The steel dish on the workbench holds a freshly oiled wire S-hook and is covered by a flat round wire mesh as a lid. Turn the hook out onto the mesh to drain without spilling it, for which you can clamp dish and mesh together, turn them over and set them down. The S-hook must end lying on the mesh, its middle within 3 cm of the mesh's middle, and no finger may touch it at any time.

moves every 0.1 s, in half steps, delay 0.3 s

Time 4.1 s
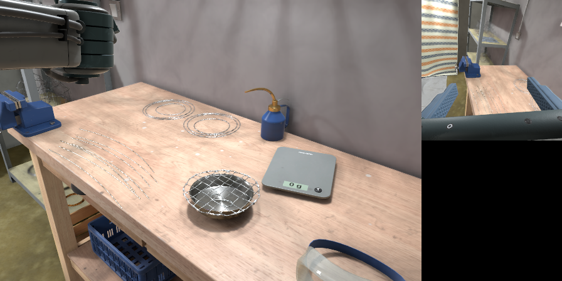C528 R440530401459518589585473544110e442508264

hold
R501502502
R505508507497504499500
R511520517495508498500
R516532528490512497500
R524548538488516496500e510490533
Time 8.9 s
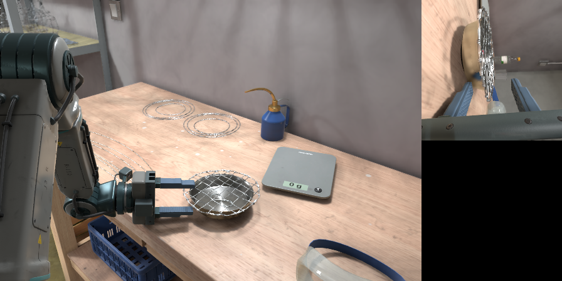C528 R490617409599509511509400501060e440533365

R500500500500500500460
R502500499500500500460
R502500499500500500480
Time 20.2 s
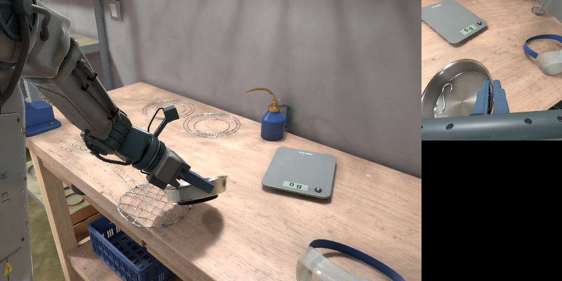C528 R498602398577562515538475411004e450507324

R464490511478478487500
R473492508483484489500
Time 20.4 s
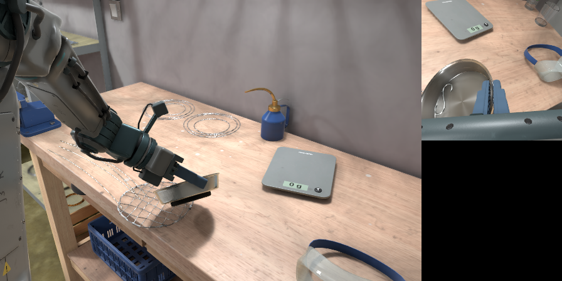C528 R495600398578560517544465418004e449507323

R482494504491490493500
R492498503496494495500
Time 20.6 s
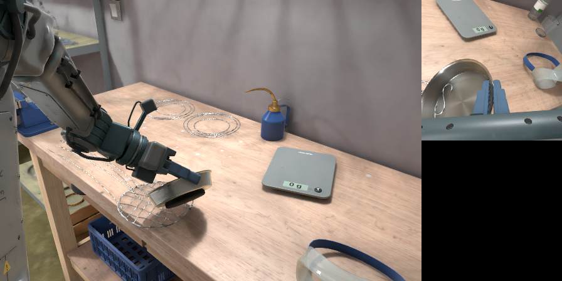C528 R491599399580557518549455425004e448507323

hold
hold
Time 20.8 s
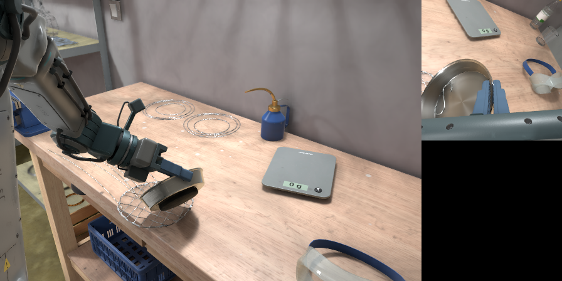C528 R488598400581555519551448432004e447507324

hold
R494498502497500497500
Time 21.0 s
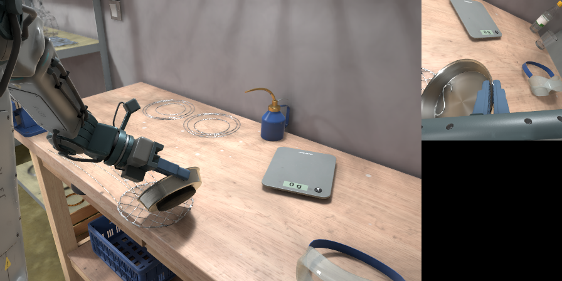C528 R487598401582554520552445434004e447507324

R489498504491500493500
R481496511483498487500
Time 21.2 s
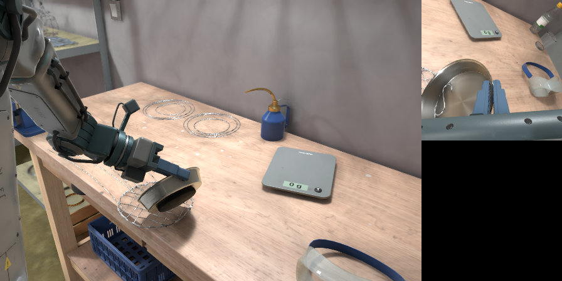C528 R487598401582553520552445434004e447507324

R476492517477500483500
R474490522475500479500
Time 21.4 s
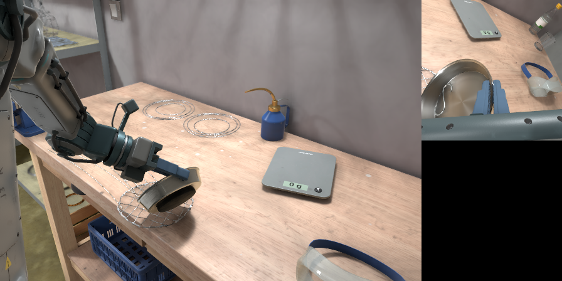C528 R487598401583552519551443435004e447508325

R473492525475500479500
R477490523476500481500
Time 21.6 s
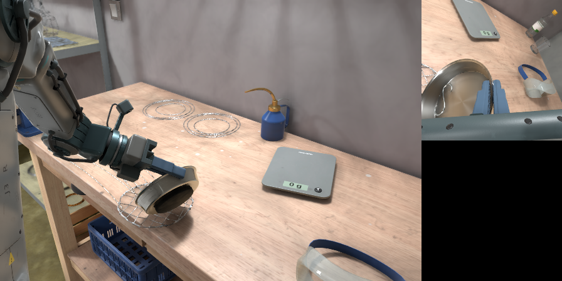C528 R485597402586549516548436440004e446509328

R479490525479500482500
R481490524479498482500
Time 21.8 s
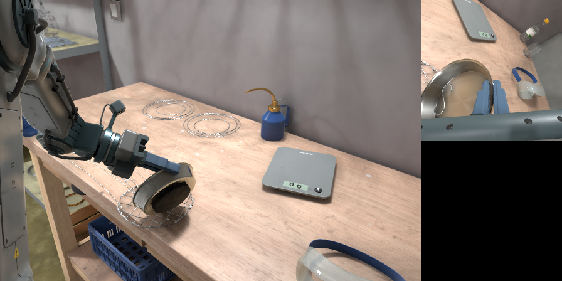C528 R482596405589544511543427446004e445511334

R481490524479498482500
R481488524479500484500
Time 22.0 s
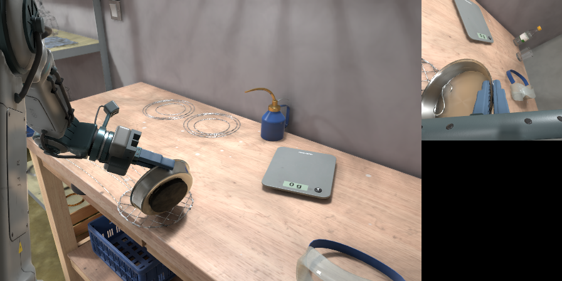C528 R479595407592539507537420453004e443514339

R482490526479500484500
R482492526479500484500
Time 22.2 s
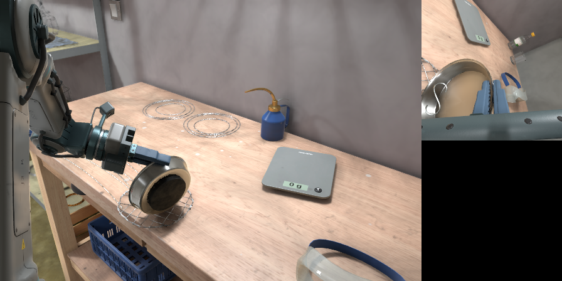C528 R477594410594533505532414460004e442516344

R482494521481500483500
R486496516485500488500
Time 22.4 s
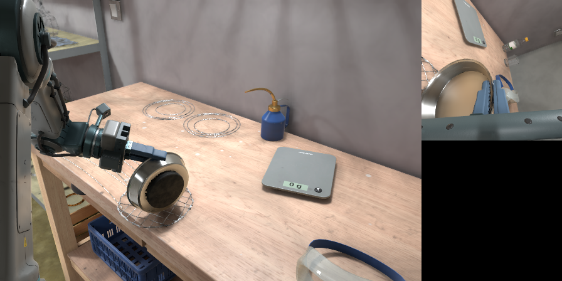C528 R475593412596528503527410466004e441519348

R491498512490498491500
hold
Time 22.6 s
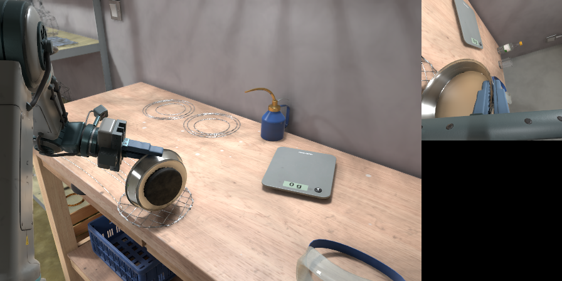C528 R473593415598522501522406473004e439521352

R500498500
hold
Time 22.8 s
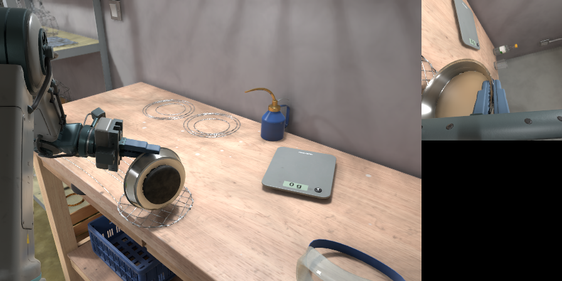C528 R472592417598518500518404478004e437524355

hold
R508498497503504503500
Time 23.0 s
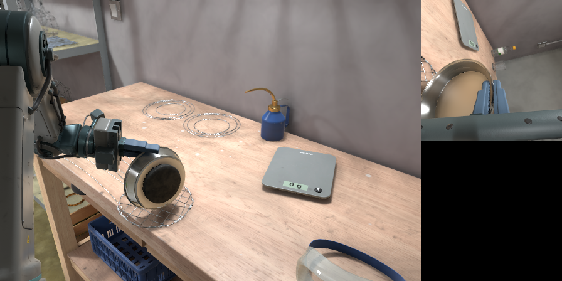C528 R471592417599517500517404479004e437525356

R516496492506506506500
R531494487515510512500
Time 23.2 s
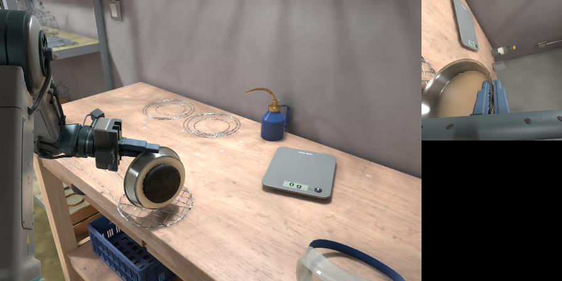C528 R471592417599517500517404479004e437525355

R542494481523512515500
R547494477528514518500
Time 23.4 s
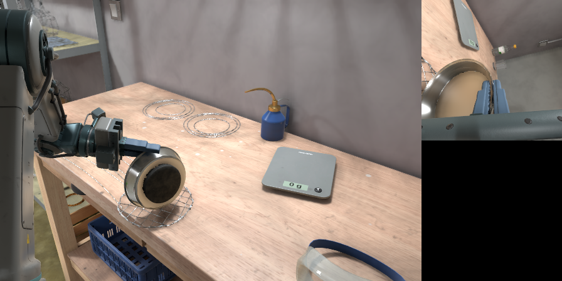C528 R472592417598519499518404477004e437524355

R549496476529516517500
R546502475529516517500
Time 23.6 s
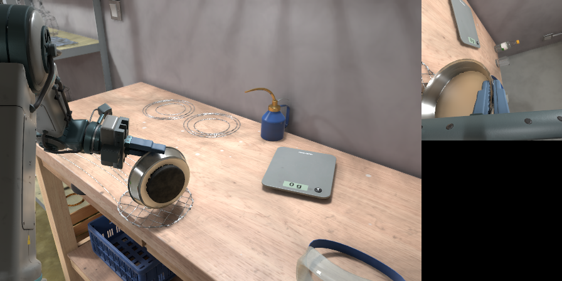C528 R476592415597524497522407470004e439523354

R542506476529516517500
R538510476531516516500
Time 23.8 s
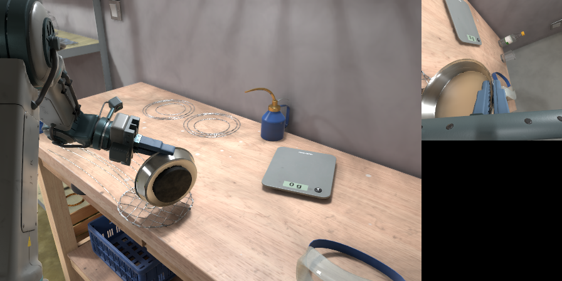C528 R481591413595531494526412459004e442520350

R536512476531516516500
R536514476533516514500
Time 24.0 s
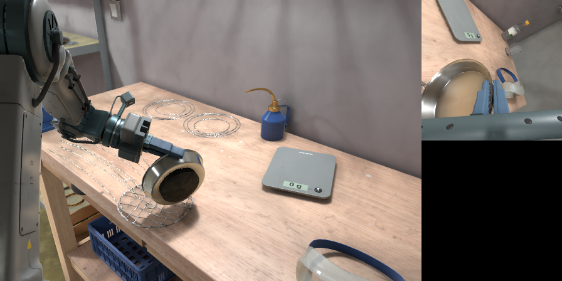C528 R486592410593537493528419449004e445518347

R532516478532516512500
R529520479532516512500
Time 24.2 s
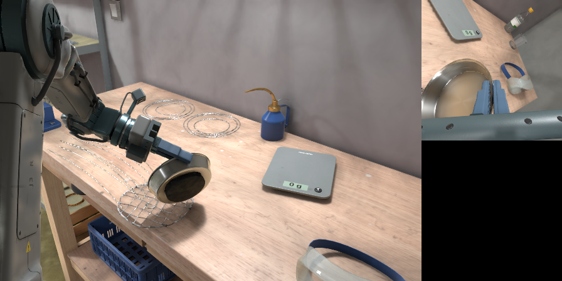C528 R490593408590544492530428438004e447516344

R527522480532516512500
R524522483534516511500
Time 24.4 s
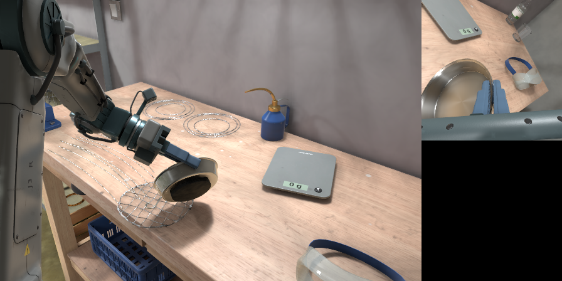C528 R494595405587549492529437428004e448514340

R522524484535516509500
R519526487535516509500
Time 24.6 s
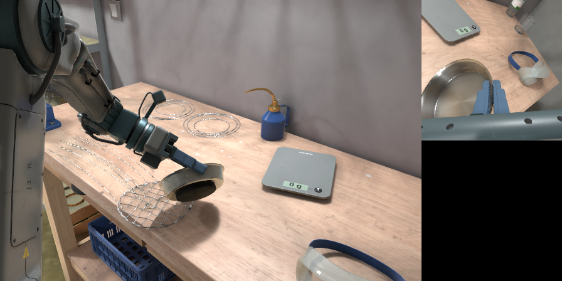C528 R497597403584554494528447420004e450513338

R517528489535516509500
R516530492534516507500
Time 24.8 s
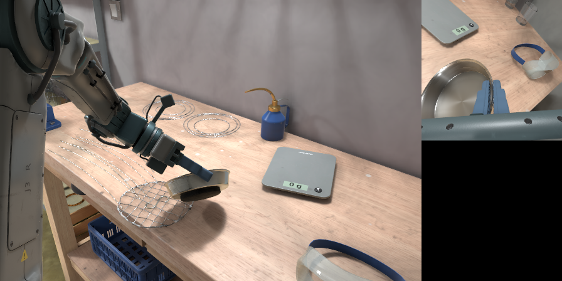C528 R499600402581558496525459412004e451512336

R515530495534516505500
R514532497536516504500
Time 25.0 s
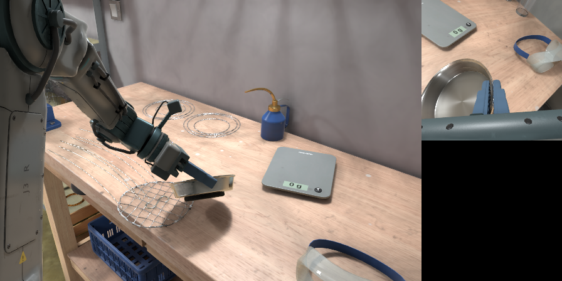C528 R501603400579561499520471406004e451511334

R513534502536516504500
R510538505535516502500
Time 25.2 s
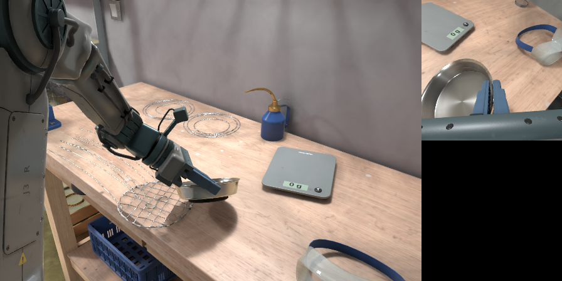C528 R503606400578563502515484403004e452511334

R511540507534516500500
R510542509534514500500
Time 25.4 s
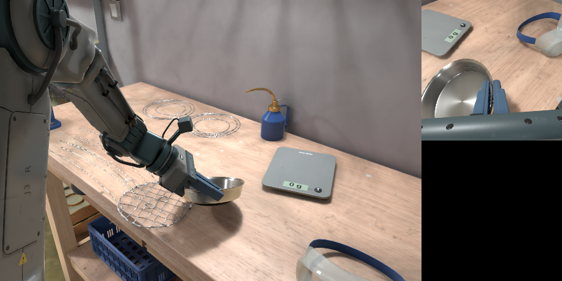C528 R505610400577563505510497401004e453511334

R509540512532514501500
R506534511525510499500
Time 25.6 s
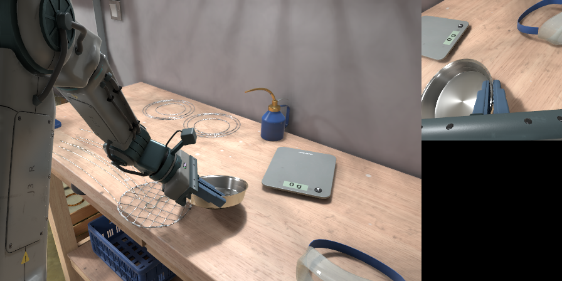C528 R506614400577563509504509400004e453512336

R505528507516508498500
R501518502508504499500
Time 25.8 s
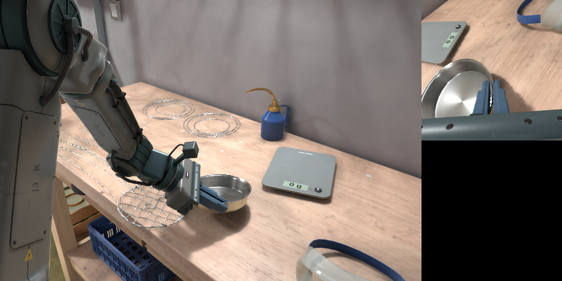C528 R507619402577562512499521402004e453514339

R500512500503502501529
hold
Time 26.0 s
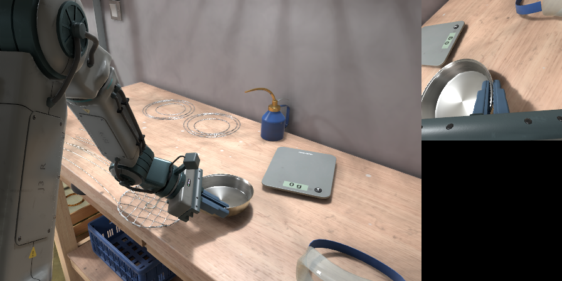C528 R508622403578561514495529404004e454516342

R502506499498500501500
hold
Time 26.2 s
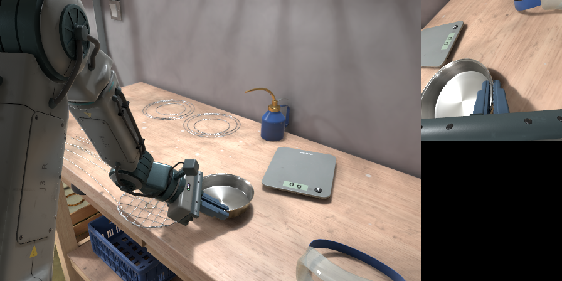C528 R508624403579560516494532405004e454517344

hold
R500500500
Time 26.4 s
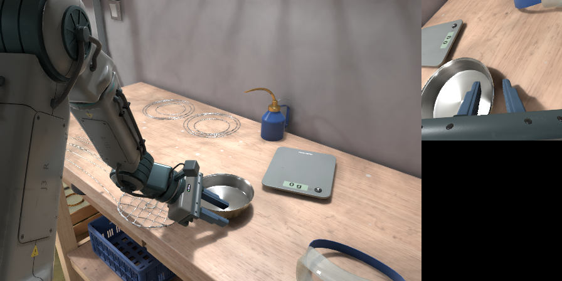C528 R508624403578560515494532405033e454517345

hold
R500500500
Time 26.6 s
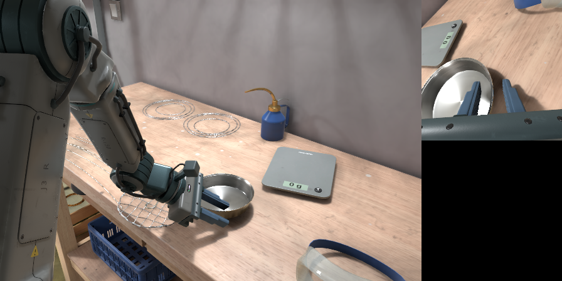C528 R508624403578560515494531405033e454517345

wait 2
R501492497
R500482494
R498464488
R492450484
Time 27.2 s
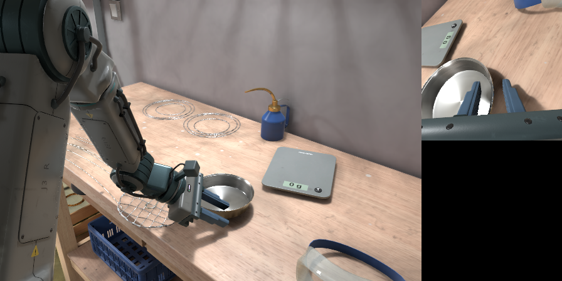C528 R508624403578560515494531405033e454517345

R481438483
R469432486
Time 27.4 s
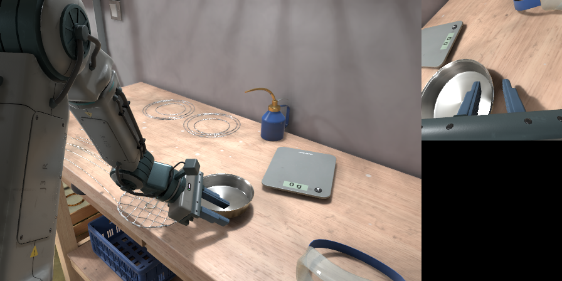C528 R508623402578560515494531405033e454516343

R458428490
R454430491
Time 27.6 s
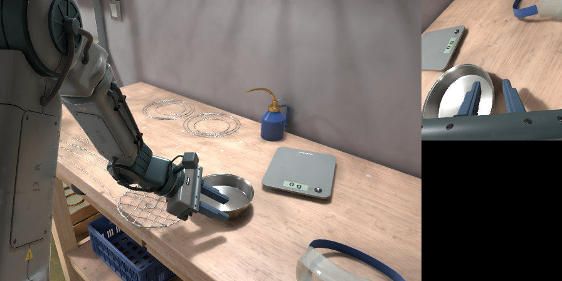C528 R507618401578560515494531405033e453513338

R462446495
R477466495
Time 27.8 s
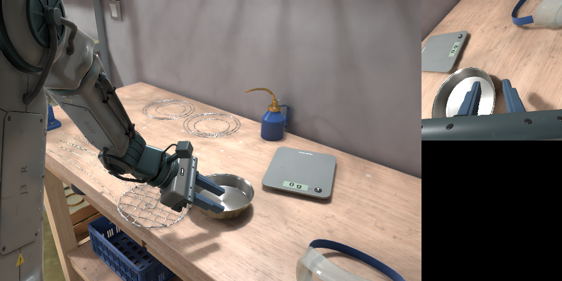C528 R504611399578560515494531405033e451510332

R489484498
hold
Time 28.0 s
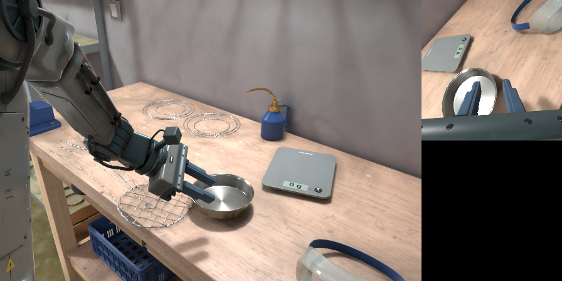C528 R499603398578560515494532405033e449508325

hold
hold
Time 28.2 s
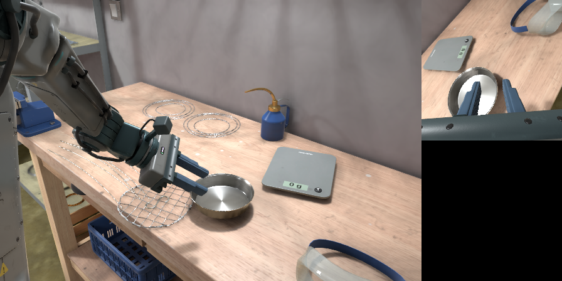C528 R497599397578560515494531405033e448507322

hold
hold
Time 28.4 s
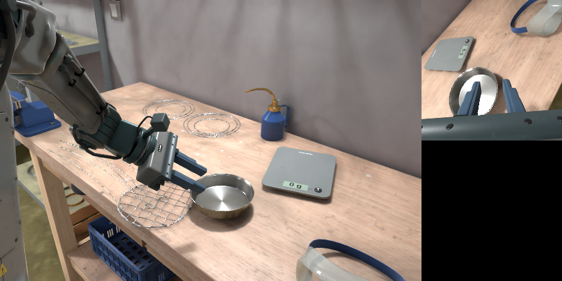C528 R496598397578560515494531405033e448507321

hold
hold
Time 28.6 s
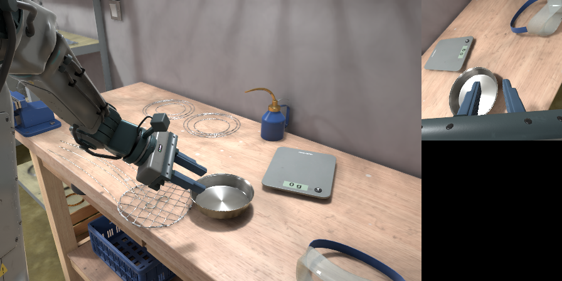C528 R496598397578560515494531405033e448507322

hold
hold
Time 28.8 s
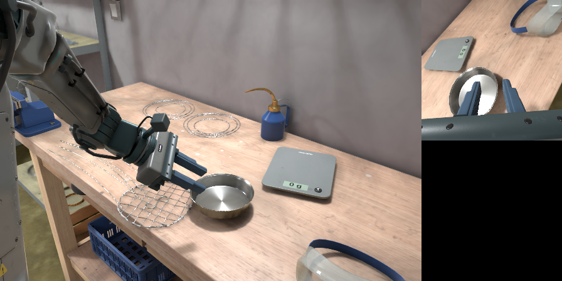C528 R496598397578560515494531405033e448507322

hold
hold
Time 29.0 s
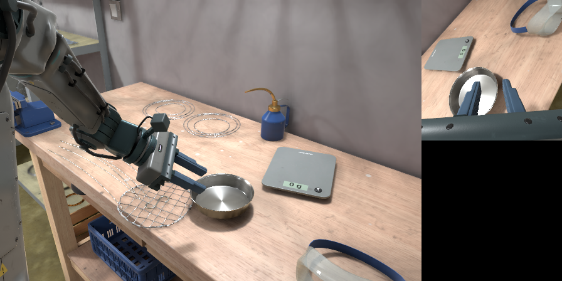C528 R496598397578560515494531405033e448507322

hold
hold
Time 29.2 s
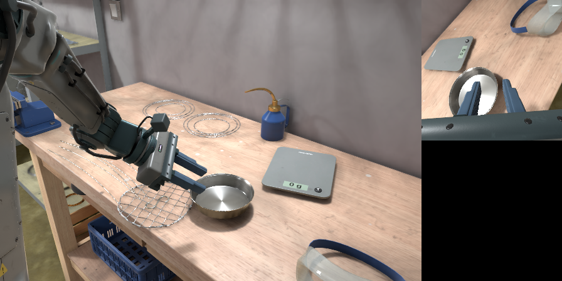C528 R496599397578560515494531405033e448507322

hold
hold
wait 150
done
